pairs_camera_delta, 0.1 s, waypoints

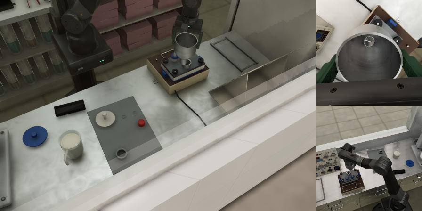R 124 -278 1242, -4 60 80, -97 -22 12, 99. Base. Camera 1099, 3 -60 -80

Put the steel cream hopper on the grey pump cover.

position x=+17 y=-16 z=+26 rotation rx=+0.0 ry=+0.4 rz=+0.1 grip=-10 | base forward=+0 left=+0 turn_left=+0.0
